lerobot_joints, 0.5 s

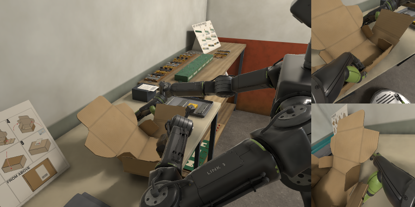R joints 59 21 -51 35 113 -67 -16, 605 -107 48, -41 71 -57, 89 44 -10, 96, tips 16 -37 106, 20 130 107, 4 130 108, -13 130 105, -30 124 85. L joints 57 40 -77 121 44 -67 82, 400 29 55, -22 -37 -90, -97 14 18, 0, tips 15 -41 124, 18 -54 124, 4 -53 124, -11 -47 119, -27 -53 109. Torso joints 425. Base. Camera 113 716 638, 42 -79 -44, -88 -47 -2
{"right_j1.pos": 59.1, "right_j2.pos": 21.1, "right_j3.pos": -51.0, "right_j4.pos": 34.9, "right_j5.pos": 113.0, "right_j6.pos": -66.8, "right_j7.pos": -15.6, "right_grip.pos": 100, "right_thumb_x.pos": 15.6, "right_thumb_y.pos": -36.7, "right_thumb_z.pos": 105.8, "right_index_x.pos": 20.2, "right_index_y.pos": 130.0, "right_index_z.pos": 106.6, "right_middle_x.pos": 3.6, "right_middle_y.pos": 129.9, "right_middle_z.pos": 108.4, "right_ring_x.pos": -12.8, "right_ring_y.pos": 130.4, "right_ring_z.pos": 104.9, "right_little_x.pos": -30.4, "right_little_y.pos": 123.9, "right_little_z.pos": 84.8, "left_j1.pos": 56.9, "left_j2.pos": 40.3, "left_j3.pos": -76.7, "left_j4.pos": 121.2, "left_j5.pos": 44.2, "left_j6.pos": -67.2, "left_j7.pos": 81.9, "left_grip.pos": 0, "left_thumb_x.pos": 15.1, "left_thumb_y.pos": -41.4, "left_thumb_z.pos": 123.7, "left_index_x.pos": 17.6, "left_index_y.pos": -54.5, "left_index_z.pos": 123.9, "left_middle_x.pos": 4.4, "left_middle_y.pos": -53.4, "left_middle_z.pos": 124.2, "left_ring_x.pos": -11.4, "left_ring_y.pos": -47.2, "left_ring_z.pos": 118.6, "left_little_x.pos": -27.3, "left_little_y.pos": -53.0, "left_little_z.pos": 109.3, "t1.pos": 425.1, "forward.pos": 0.0, "left.pos": 0.0, "turn_left.pos": 0.0}

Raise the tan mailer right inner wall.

{"right_j1.pos": 60.6, "right_j2.pos": 18.6, "right_j3.pos": -50.6, "right_j4.pos": 30.3, "right_j5.pos": 113.5, "right_j6.pos": -71.2, "right_j7.pos": -21.1, "right_grip.pos": 100, "right_thumb_x.pos": 15.6, "right_thumb_y.pos": -23.7, "right_thumb_z.pos": 115.8, "right_index_x.pos": 21.2, "right_index_y.pos": 115.4, "right_index_z.pos": 118.6, "right_middle_x.pos": 3.6, "right_middle_y.pos": 117.1, "right_middle_z.pos": 118.7, "right_ring_x.pos": -12.8, "right_ring_y.pos": 117.6, "right_ring_z.pos": 115.7, "right_little_x.pos": -28.1, "right_little_y.pos": 111.8, "right_little_z.pos": 96.6, "left_j1.pos": 56.6, "left_j2.pos": 40.1, "left_j3.pos": -77.0, "left_j4.pos": 120.5, "left_j5.pos": 44.9, "left_j6.pos": -67.0, "left_j7.pos": 81.4, "left_grip.pos": 0, "left_thumb_x.pos": 13.8, "left_thumb_y.pos": -71.8, "left_thumb_z.pos": 107.9, "left_index_x.pos": 19.6, "left_index_y.pos": -38.0, "left_index_z.pos": 116.6, "left_middle_x.pos": 4.7, "left_middle_y.pos": -49.7, "left_middle_z.pos": 122.6, "left_ring_x.pos": -10.8, "left_ring_y.pos": -42.5, "left_ring_z.pos": 116.3, "left_little_x.pos": -27.3, "left_little_y.pos": -52.9, "left_little_z.pos": 109.3, "t1.pos": 424.9, "forward.pos": -0.1, "left.pos": -0.1, "turn_left.pos": 0.0}
